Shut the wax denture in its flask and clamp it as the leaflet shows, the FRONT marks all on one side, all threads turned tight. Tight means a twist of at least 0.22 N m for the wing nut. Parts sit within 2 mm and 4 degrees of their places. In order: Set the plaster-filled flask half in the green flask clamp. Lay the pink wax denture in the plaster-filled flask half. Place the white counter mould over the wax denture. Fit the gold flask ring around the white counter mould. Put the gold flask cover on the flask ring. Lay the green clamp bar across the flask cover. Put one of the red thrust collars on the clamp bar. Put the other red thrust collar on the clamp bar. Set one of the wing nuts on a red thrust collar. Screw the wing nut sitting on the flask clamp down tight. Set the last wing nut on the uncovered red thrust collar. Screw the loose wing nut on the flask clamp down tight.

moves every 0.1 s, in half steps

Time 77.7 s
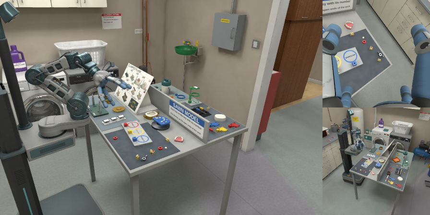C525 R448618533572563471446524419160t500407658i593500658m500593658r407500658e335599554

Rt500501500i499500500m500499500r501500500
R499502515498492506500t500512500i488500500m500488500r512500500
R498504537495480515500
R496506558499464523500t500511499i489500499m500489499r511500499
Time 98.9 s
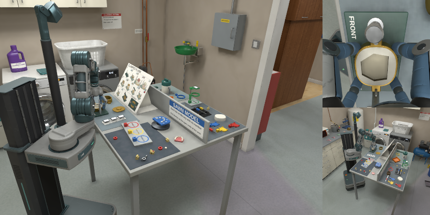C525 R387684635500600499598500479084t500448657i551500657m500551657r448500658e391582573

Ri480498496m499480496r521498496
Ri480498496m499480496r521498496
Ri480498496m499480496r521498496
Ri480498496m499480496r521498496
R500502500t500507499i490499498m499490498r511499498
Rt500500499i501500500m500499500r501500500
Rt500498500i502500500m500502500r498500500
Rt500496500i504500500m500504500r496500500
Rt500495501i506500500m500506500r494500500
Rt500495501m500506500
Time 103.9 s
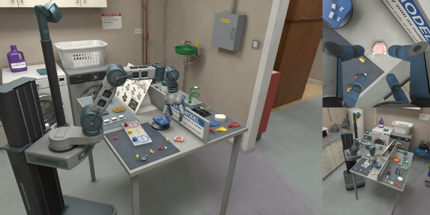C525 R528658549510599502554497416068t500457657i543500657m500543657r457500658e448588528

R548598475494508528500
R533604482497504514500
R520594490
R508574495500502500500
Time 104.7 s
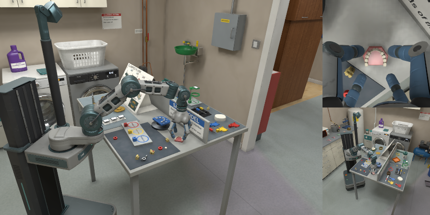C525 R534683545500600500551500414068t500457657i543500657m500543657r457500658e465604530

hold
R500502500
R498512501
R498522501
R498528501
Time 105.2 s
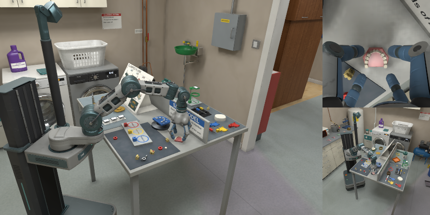C525 R534685545500600500551500414068t500457657i543500657m500543657r457500658e465604530

R498526501
R500514500
hold
R500500500
Rt500505500i495500500m500495500r505500500
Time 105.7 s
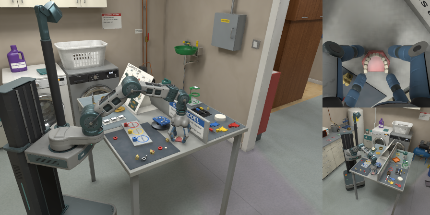C525 R534689546500600500551500414067t500457657i543500657m500543657r457500658e466605530

R500500500500498500500
Rt500505500i495500500m500495500r505500500
Rt500505500i495500500m500495500r505500500
Rt500505500i495500500m500495500r505500500
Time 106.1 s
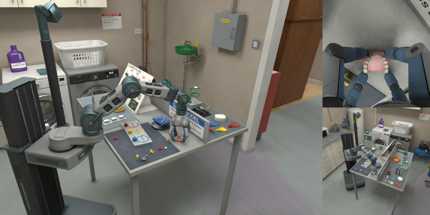C525 R534689546500600500551500414054t500464657i537500657m500537657r463500658e466605530

Rt500505500i495500500m500495500r505500500
Rt500501500i495500500m500499500r505500500
Rt500502499i498500499m500498499r503500499
Rt500505498i494500497m500493497r507500497
Rt500508497i489500496m500488496r512500496
Rt500509497i487500496m500487496r513500495
Ri488500496r512500496
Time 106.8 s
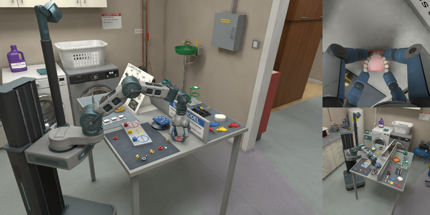C525 R534689546500600500551500414049t500466657i534500657m500534657r467500657e466605530

hold
hold
R500478500
R500454500
R497426502501498497500
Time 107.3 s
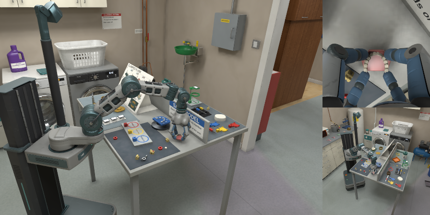C525 R534684546500600500551500414049t500466657i534500657m500534657r467500657e465604530

R490410504501496497500
R480400510501492487500
R470398516504488476500
R454400524507482462500
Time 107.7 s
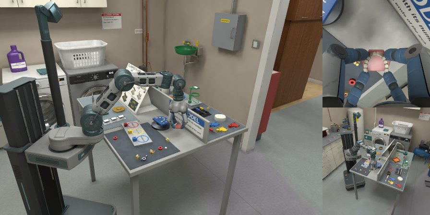C525 R530664548510600502556496417049t500466657i534500657m500534657r467500657e454593529

R444408531507476451500
R429422537507470444500
R419436544505468445500
R411454546503464451500e359482444
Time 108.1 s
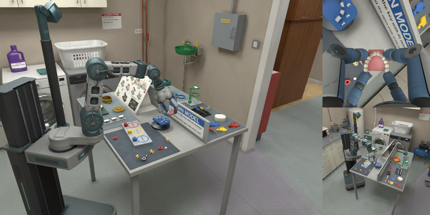C525 R518647556545588512566476429049t500466657i534500657m500534657r467500657e422579521

R409470550497462462500
R407486551492462476500
R406496557489462490500
R407500558487460494500i488499496m501489497r511499497
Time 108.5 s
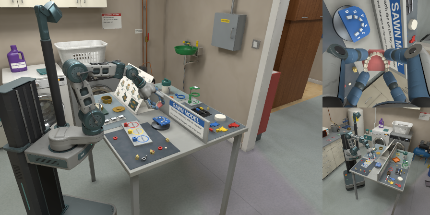C525 R498643567558578524576459451049t500466657i534500657m500534657r467500657e402580512

R406502557486460497500i488499496m501489497r511499497
R404502558486460497500i488499496m501489497r511499497
R405500559488460496500i488499496m501489496r511499496
R406500557490460495500i488499496m501489496r511499496
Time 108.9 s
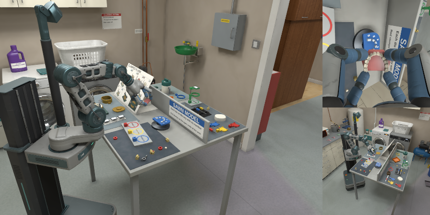C525 R478643580553578533585452479049t500466657i534500657m500534657r467500657e396584505

R407500556490460495500i488499496m501489496r511499496
R407500556490460495500i488499496m502489496r511499496
R407500558491458494500i488499496m502489496r510499496
R408500560491458494500i488499496m502489496r510499496
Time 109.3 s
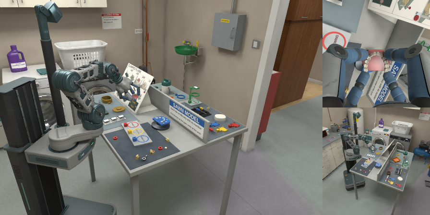C525 R461643590547579540585447504049t500466657i534500657m500534657r467500657e397588501

R412500562491458494500i488499495m502489496r510499496
R414500566493460493500i487499496m502489497r510499497
R414500566493460493500i487499496m502489497r510498497e530498521
R410500563496458493500i488498496m502490497r510498497
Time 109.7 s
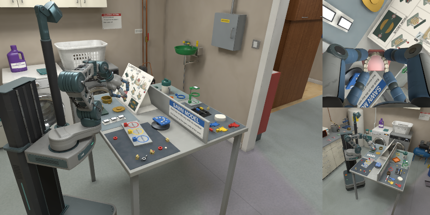C525 R440643606537579550574443535049t500466657i534500657m500534657r467500657e402590504

R410500559494460494500i488498495m502489496r511498496
R405502548487460499500i487498495m502489496r511498496
R402506543478458502500i487498495m502489496r510498496
R405514545465458508500i488498496m502489496r510498496
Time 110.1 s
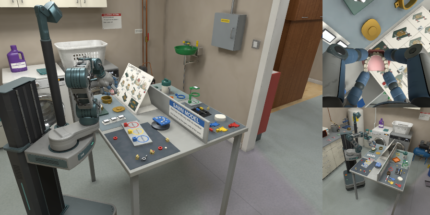C525 R419644617523583551559447561049t500466657i534500657m500534657r467500657e406587513

R411522553453460511500i488498496m502490497r510498497
R417534559445460513500i487498496m502490497r510498497
R420544557442462513500i487498496m502490497r510498497
R428558550450464510500i487498496m502489497r510498497
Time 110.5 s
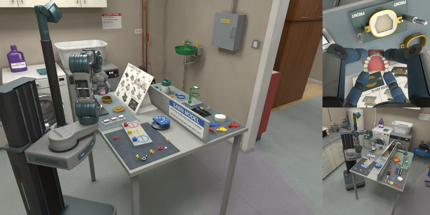C525 R400650627505598519540480590049t500466657i534500657m500534657r467500657e401578543

R433570547462466507500i487498495m502489496r510498496
R447584536479474504500i487498495m502489496r510498496
R463592523492482503500i487498496m502489496r510498497
R480582510i487498496m502490496r510498497
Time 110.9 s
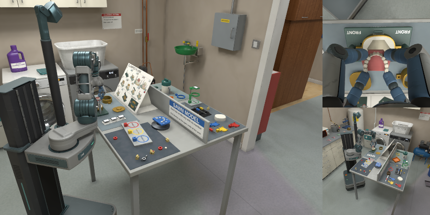C525 R389665634500600500523500597049t500466657i534500657m500534657r467500657e396581566

R494562501i487498496m502490496r510498497
R500534500503500501500i487498496m502490497r510498497
Ri487498496m502490497r510498497
Ri487498496m502490497r510498497
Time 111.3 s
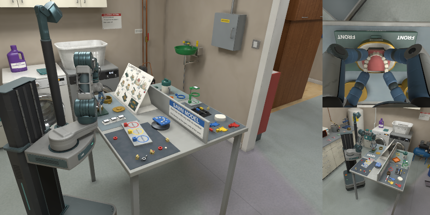C525 R388676635499600501520500598049t500466657i534500657m500534657r467500657e396582569

Ri487498495m502489496r510498497
Ri487498495m502489496r510498497
R500500500i487498495m502489496r510498497
R499502498499500498500i488498496m502490497r510498497
R499508498i488498496m502490497r510498497
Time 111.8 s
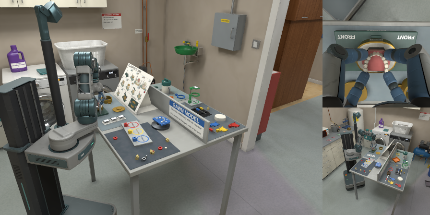C525 R388676635500600501520500598049t500466657i534500657m500534657r467500657e396582569

R499516498i487498496m502490497r510498497
R500518500i487498496m502490497r510498497
Ri487498495m502490497r510498497
Ri487498495m502490497r510498497
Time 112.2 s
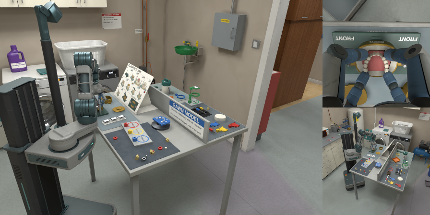C525 R388679635500600500520500598049t500466657i534500657m500534657r467500657e395582570

Ri487498495m502490497r510498497
Ri488498496m502490497r510498497
Rt500506499i491498497m502492498r507498498
Rt500502499i497499499m501497499r502499499
Rt500499500i501500500m500501500r499500500
Rt500497500i503500500m500503500r497500500
Rt500495500i504500500m500505500r495500500
Rr496500500
Rt500498500i503500500r496500500
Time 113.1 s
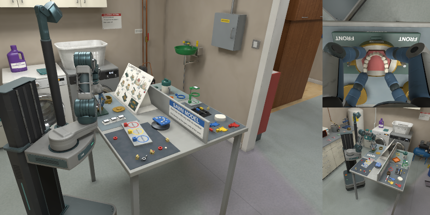C525 R388679635500600500520500598060t500460657i538500657m500539657r461500657e395582570

Rt500499500i502500500
R500496500t500494500i507500500m500506500r494500500
R500478500t500487500i513500500m500513500r487500500
R502454499i512500500
R507428496502502499500
